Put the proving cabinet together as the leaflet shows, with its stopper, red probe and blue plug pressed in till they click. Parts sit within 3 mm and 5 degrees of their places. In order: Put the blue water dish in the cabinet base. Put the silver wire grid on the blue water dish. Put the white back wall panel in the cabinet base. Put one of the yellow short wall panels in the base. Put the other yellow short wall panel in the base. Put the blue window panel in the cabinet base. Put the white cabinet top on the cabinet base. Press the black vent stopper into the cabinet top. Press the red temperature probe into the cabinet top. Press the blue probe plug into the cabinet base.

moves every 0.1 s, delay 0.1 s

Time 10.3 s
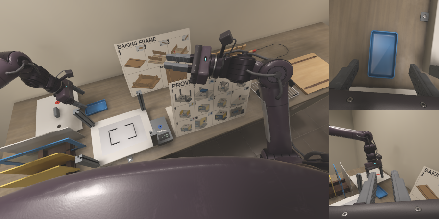C561 R501575334403507524523491597024e590614262 L397656349532594513538500407084e380566269 E494560

L507523502500500501500
L505511500
L503502499500500500500
hold
hold
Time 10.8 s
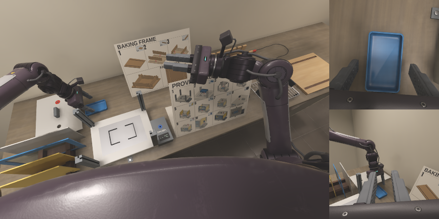C561 R501575334403507524523491597024e590614262 L399662349532594513537500407084e382569271 E494560

L501508499
L503517499500499500500
L505520500
L506517502
L506514501
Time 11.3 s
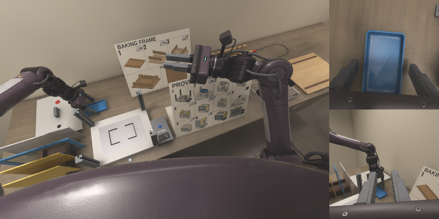C561 R501575334403507524523491597024e590614262 L400669350532594513538499408084e385573273 E494560

L505509500
L503504499
hold
hold
L500499499501500500460
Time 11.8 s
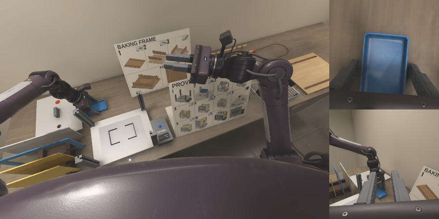C561 R501575334403507524523491597024e590614262 L402673350532594513538500408084e386574274 E494560

L500499499501500500460
L501499498500500500460
L501498498500500500460
L501499499500500500490
L501499499500500500490
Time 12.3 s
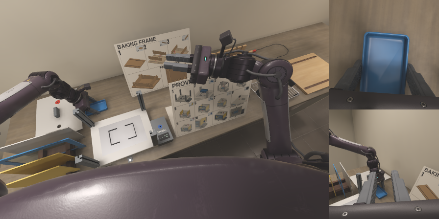C561 R501575334403507524523491597024e590614262 L402673350532594513538500408069e386574274 E494560

L502499499500500500490
hold
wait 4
L502487499
L505475499
L519468501
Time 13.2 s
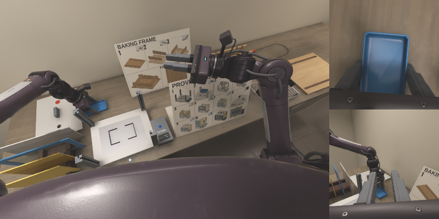C561 R501575334403507524523491597024e590614262 L402670350532594513538500408069e384572272 E494560

L535469502500501500500
L545474500
L550479498500501500500
L550482489500501500500
L547482480500501500500
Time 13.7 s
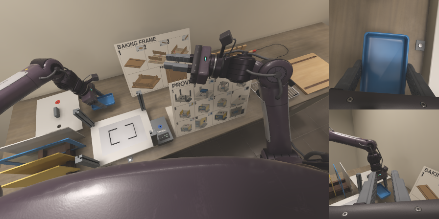C561 R501575334403507524523491597024e590614262 L423656350532594513537500407069e382569272 E494560

L540483468500501500500
L533483460500502499500
R500499498 L524486454
L517488453
L511491462
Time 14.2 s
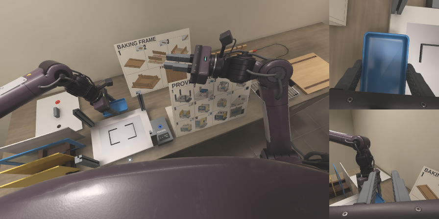C561 R501575334403507524523491597024e590614263 L441647328532594513535501406069e376567261 E494560

L508494474
L504497486
L502499495500501500500
hold
hold
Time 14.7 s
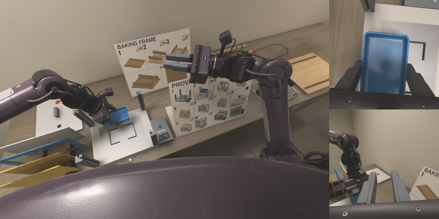C561 R501575335403507524523491597024e590614263 L443646321532594512534500406069e374566257 E494560

hold
hold
L500499499
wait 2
L503506490498500500500
L507513479497500501500
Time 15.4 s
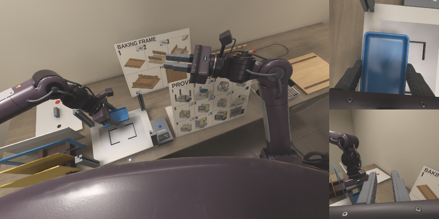C561 R501575335403507524523491597024e590614263 L444647320532594511534499406069e374567257 E494560

L510520471496500501500
L511522468495500501500
L509520475496500501500
L505516486
L502514494499500500500
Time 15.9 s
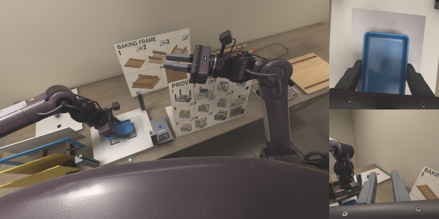C561 R501575335403507524523491597024e590614263 L448658308531595505534494406069e374570256 E494560

L501513497
L501507501
L502502503501500500500
L502501502505500500500
L501503500508500499500
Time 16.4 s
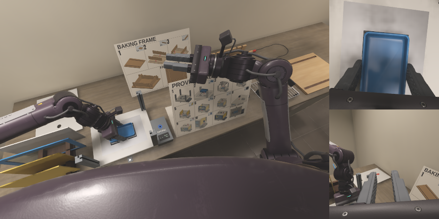C561 R501575335403507524523491597024e590614263 L449662308531595505534494406069e375572256 E494560

L500503499506500499500
L500502498
hold
hold
hold
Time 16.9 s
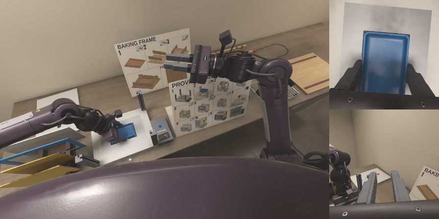C561 R501575335403507524523491597024e590614263 L448663308532594512534500406069e374572253 E494560

L500500498
L500500498500500500516
hold
hold
hold
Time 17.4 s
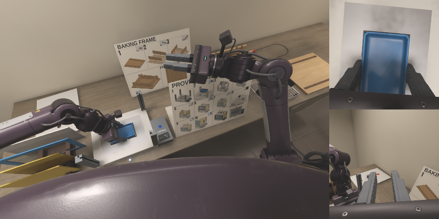C561 R501575335403507524523491597024e590614263 L448663308532594512535500406071e374572253 E494560

hold
hold
hold
hold
R509501507498501498500 L497487498
R519504518495501495500 L494474498500500500487
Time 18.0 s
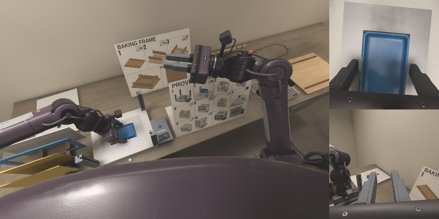C561 R502575336403509524524492597024e591613264 L448661307532594512534500406085e373571252 E494560

R530506527493502493500e527473520 L495461501500501500500
R537507534491503492500e532465521 L498452506500503500468
R542508537490504491500e532459521 L503447511501504500500
R543508535489504490500e531456519 L507448514501505500460
R545509533489505489500e529453516 L508449515500506501466
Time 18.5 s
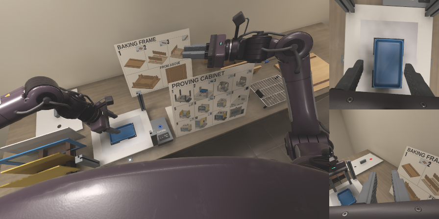C561 R521580354408528526528505596024e607595274 L447636312533594511529501404053e372563253 E494560

R546509531490506489500e523454514 L508451515500505501471e506486526
R548508528490507489500e519455512 L507461512500504500500e505483520
R549508525490507489500e514456511 L504473507500503500500e504486514
R551509522490508489500e509459511 L501486502e502492509
R552509519490508488500e504463510 L500495500
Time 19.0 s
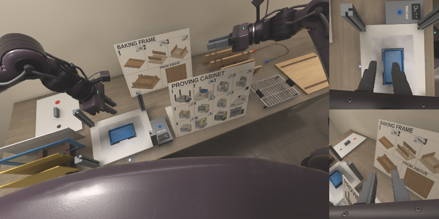C561 R548585370419551529542517589024e617570278 L450618317532594509523501403024e373556261 E494560

R552509515490509488500e501467512
R553508513491510488500e499471511
R554509508491510488500e499471509
R555509504492510489500e499474506
R556508501493511489500e499477504
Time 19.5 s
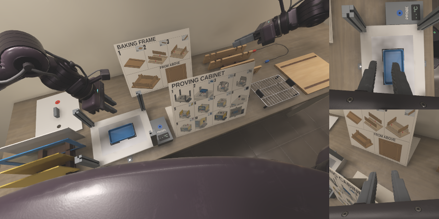C561 R579590376437571531561521576024e618554281 L450618317533594509523501403024e374556261 E494560

R556508497493511488500e500478502
R556508493493511488500e500477499
R556508490494511489500e501480496
R554509488495511490500e501484496
R552514486495511490500e502488494
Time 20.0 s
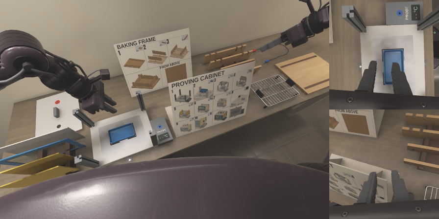C561 R610595373459585532579515559024e619543279 L450618317533594509523501403024e374556261 E494560

R544526485496510491500e504495492
R536536485497508492500e506505490
R531543485498507494500e507510489
R528545485499506495500
R527546485499506495500
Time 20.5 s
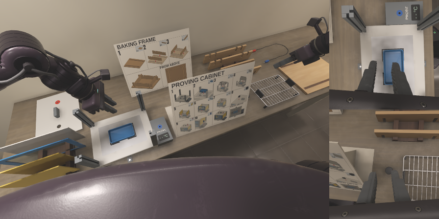C561 R631615365476592532589508546024e623545272 L450618317532594509523501403024e373556261 E494560

R527545486499506495500
R525546487499506495500
R522547490499505495500
R516546496500504496500
R508542502500503497500
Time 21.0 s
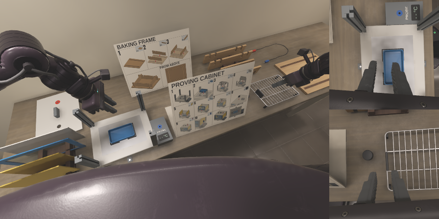C561 R644641360486594532593501536024e623552272 L450618317532594509523501403024e373556261 E494560

R501534504
R497524505
R497512503
hold
hold
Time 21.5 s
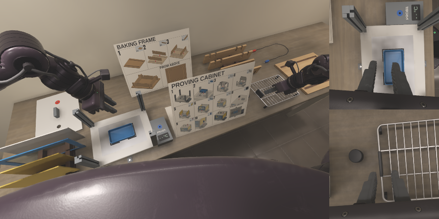C561 R644653362488594532594500535024e620557277 L450618317532594509523501403024e373556261 E494560

hold
hold
hold
R498499499
R497498499 L498500499
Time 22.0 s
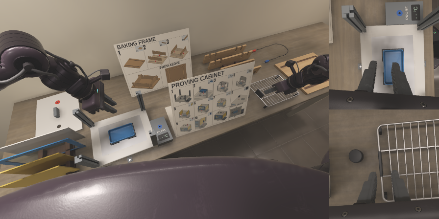C561 R644653362488594532594500535024e620557277 L450618317532594509523501403024e373556261 E494560

R497498499 L498500499
L498500499
R498498499
hold
R498500499
R495509501
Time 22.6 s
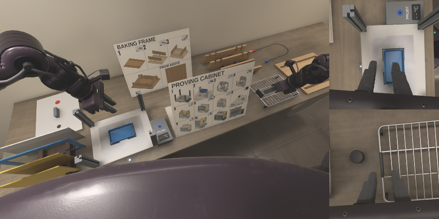C561 R643654363488594532594500535024e620557277 L450618318532594509523501403024e373556261 E494560

R492517504
R493522506
R495521507
R496517505
R497511502
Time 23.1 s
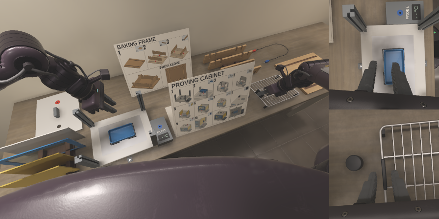C561 R641665366488594532594500535024e615563283 L450618317532594509523501403024e373556261 E494560

R499504500
R499500499
hold
R499498498501500500476
L499500499
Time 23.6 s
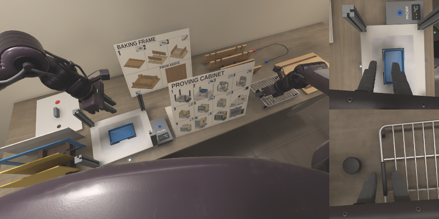C561 R641666367488594532594500535024e615564284 L450618317532594509523501403024e373556261 E494560

R499499498500500500500
hold
hold
hold
hold
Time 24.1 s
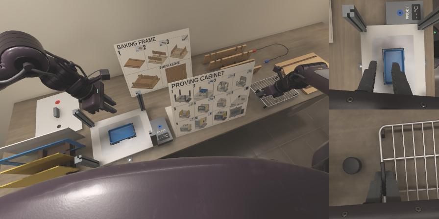C561 R641666366488594532594500535006e615564284 L450618317532594509523501403024e373556261 E494560

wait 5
R499498498
hold
hold
R499487498
R498474498
R494461501
R488452503500501499500
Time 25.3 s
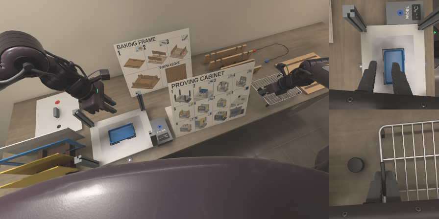C561 R639654367488594532594500535006e617559280 L450618317532594509523501403024e373556261 E494560

R483448505
R479449506500501500500
R478451507500501500500
R478451507500501499500
R479451507500502499500
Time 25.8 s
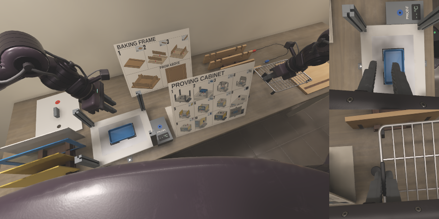C561 R629627371489594532595500532006e621549276 L450618317532594509523501403024e373556261 E494560

R479450507501502500500
R478451506501501500500
R478451506500501499500
R478450507500501499500e490480513
R477451507500501500500e488474513
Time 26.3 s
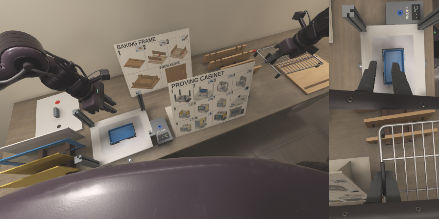C561 R618601375490594532596501529006e619541278 L450618317532594509523501403024e373556261 E494560

R474454507500502500500e487473511
R470459506501503499500e487472509
R461470503501503499500e488475507
R453481499500503499500e490484506
R449490496500504499500e491490507
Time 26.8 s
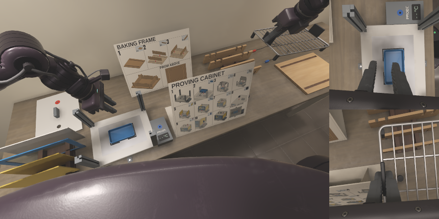C561 R600586378491594533597501524006e614529281 L450618317532594509523501403024e373556261 E494560

R448494493501504499500e492488505
R449495488501504500500e492489505
R450494483500504500500e492491505
R452495479500504500500e491488504
R453494476501503499500e491486503
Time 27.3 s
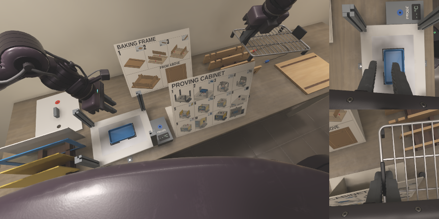C561 R570583370495594534599500514006e611523282 L450618317533594509523501403024e374556261 E494560

R455495475501503499500e489485504
R457496476500503500500e486483505
R467497481500503500500e487486505
R478497487
R489498493
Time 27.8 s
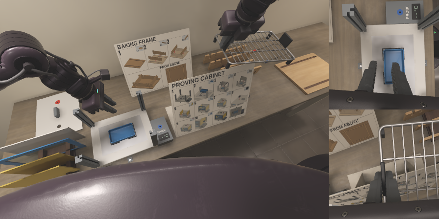C561 R552581361496594535600500509006e607516284 L450618317533594509523501403024e374556261 E494560

hold
R501499498
hold
hold
hold
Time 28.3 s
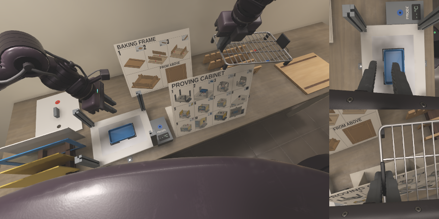C561 R552582361496594534600501510006e606516284 L450618317533594509523501403024e374556261 E494560

hold
R501499499
hold
hold
hold
R500499498
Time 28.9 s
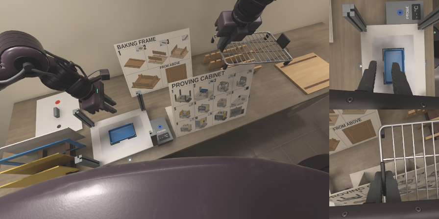C561 R552582361496594534600501510006e606516284 L450618317533594509523501403024e374556261 E494560

B499502501
B495509505
B490519510
R496497496500500498500 B484529515
B479537520
B475545524
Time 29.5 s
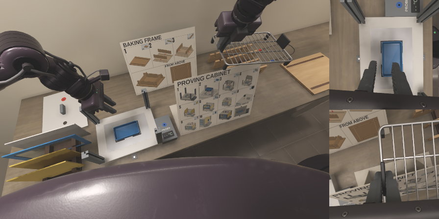C561 R551582360496594534600501510006e601516282 L449618316532594509523501403024e368556256 E494560

B472550527
B469554529
B468556530
B468556530
B468555530
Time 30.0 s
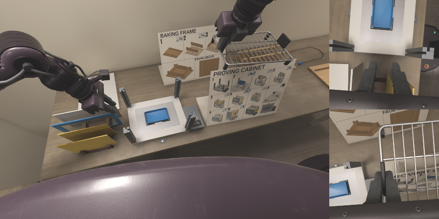C561 R552582361497594534600500510006e603516283 L450618317533594509523501403024e371556257 E494560

B470552529
B473548526
R502499499 B476542523
B481534519
B486525514
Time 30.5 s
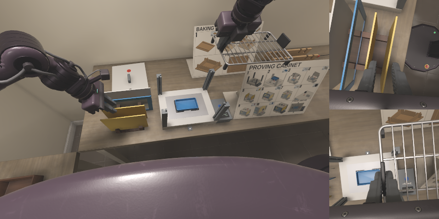C561 R553581361497594534600499510006e606516284 L451618318533594509523501403024e374556260 E494560

B491516508
hold
hold
hold
hold
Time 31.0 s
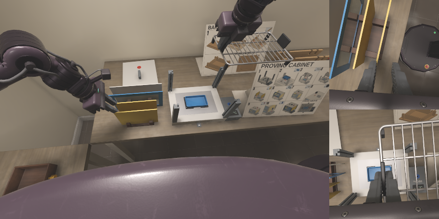C561 R553582361497594534600500509006e606516284 L450618318533594509523501403024e374556262 E494560

R497497496501500499500
hold
hold
hold
hold
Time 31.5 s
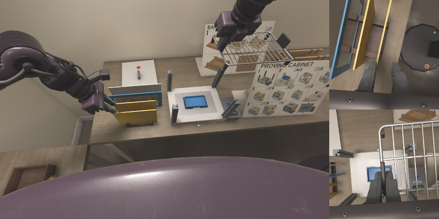C561 R552581361497594535600500509006e606516284 L450618318533594509523501403024e374556261 E494560

R502500500
R499500499
R491504497
R482510496
R472519497
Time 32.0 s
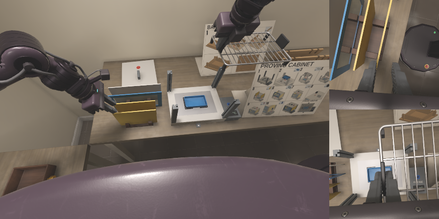C561 R549584360497594534600500509006e604516286 L450618317532594509523501403024e373556261 E494560

R465526498
R464531497
R466534497
R468535497e475507522
R471533496e474507521
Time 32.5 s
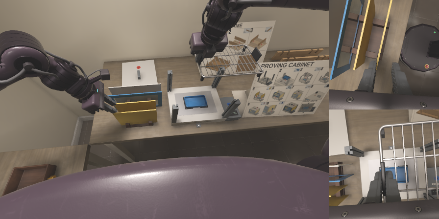C561 R531600360497594534600500509006e593519298 L450618317533594509523501403024e374556261 E494560

R478525496e479507516
R486516498e485506511
R494507498e490504507
R499501499e496501503
Re498500501
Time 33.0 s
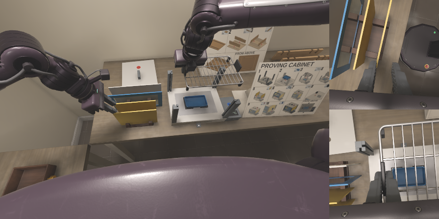C561 R522611359497594534600500509006e587522303 L450618317533594509523501403024e374556261 E494560

hold
hold
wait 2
R502499499
hold
hold
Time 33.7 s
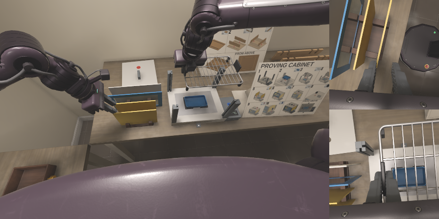C561 R522611360497594534600500509006e587522303 L450618317533594509523501403024e374556261 E494560

hold
R495500491500501499500
R488503482
R483507477501500499500
R482511476501500499500
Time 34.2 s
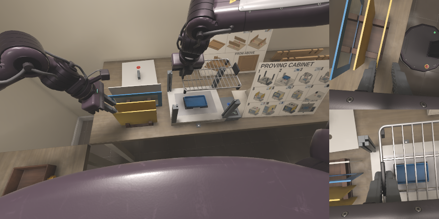C561 R517613353498594535600499508006e584522304 L450618317533594509523501403024e374556261 E494560

R489518483
R496524493
R501528498e492512508
R502531499e492513508
R502534499e492518509
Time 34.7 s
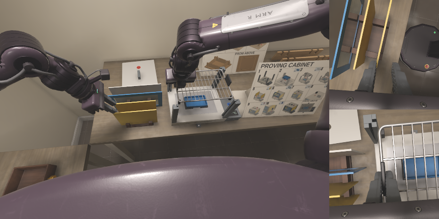C561 R514627350498594535600499508006e580528308 L450618317533594509523501403024e374556261 E494560

R501537498e491521509
R501538498e489522509
R501537498e490522508
R501532499e492519506
R502527499e492517505
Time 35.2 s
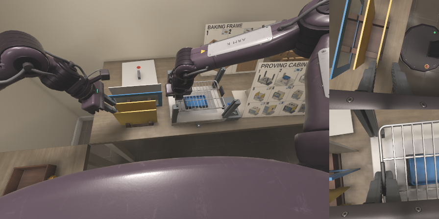C561 R515647350498594535600499509006e576539312 L450618317533594509523501403024e374556261 E494560

R501520499e493514504
R501514498e493509503
R501506498
R501501498
hold
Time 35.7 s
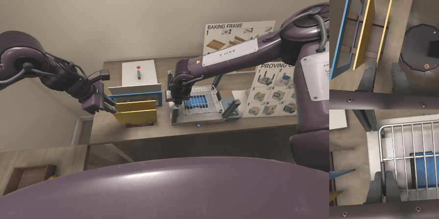C561 R514654350498594535600499508006e574543313 L450618317533594509523501403024e374556261 E494560

hold
R501500499
R501501499
R501502499
R501502499e501507500
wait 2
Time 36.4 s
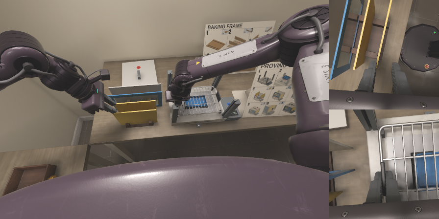C561 R514655350498594535600499508006e575545313 L450618317533594509523501403024e374556261 E494560

R501499499501500499500
hold
hold
hold
hold
R502500499500500500516
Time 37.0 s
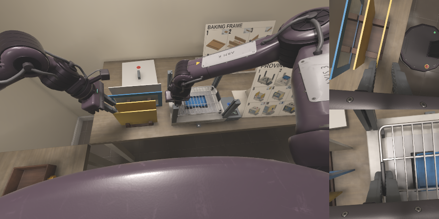C561 R514655350498594535600499508006e575545313 L450618317533594509523501403024e374556261 E494560

hold
hold
R501499499
hold
hold
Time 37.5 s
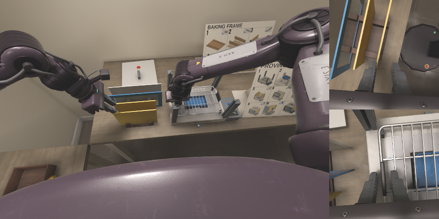C561 R515656350498594535600499508022e575545313 L450618317533594509523501403024e374556261 E494560

hold
hold
R501487499
R500474499500500500503
R498461500499496500500
R496454500498492499500
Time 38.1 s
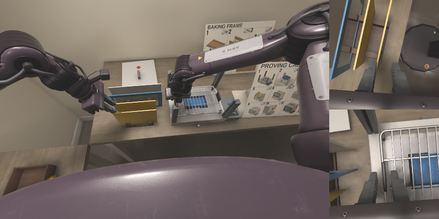C561 R514646350497594534599499511022e577539312 L450618317533594509523501403024e374556261 E494560

R493456502498487498500
R491465503497484498500
R490474504497483499500e496485497
R490481504497483499500e495487498
R490487503497483499500
